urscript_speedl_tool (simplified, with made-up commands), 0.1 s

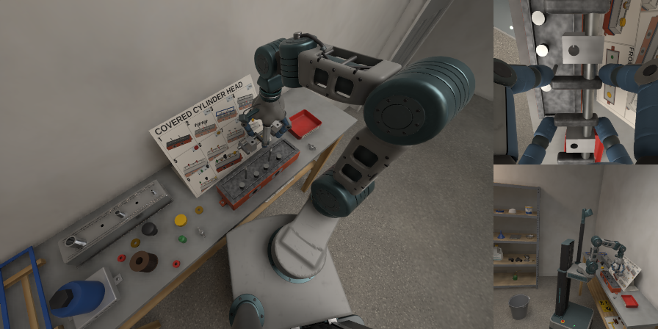R 64 505 442, 0 100 1, 8 -1 100, 73, tips 0 -45 156, 47 0 157, 0 47 157, -46 0 157. Base. Head -10 58. Camera 696, 0 85 53, 100 0 0

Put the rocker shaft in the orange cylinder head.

speedl(in_tool([0.051, -0.194, -0.018, 0.00, 0.00, 0.00]), a=5)
rq_move(162)
set_thumb([0.000, 0.000, 0.000])
set_index([0.000, 0.000, 0.000])
set_middle([0.000, 0.000, 0.000])
set_ring([0.000, 0.000, 0.000])
set_base([0.000, 0.000, 0.00])
set_head([0.00, 0.00])
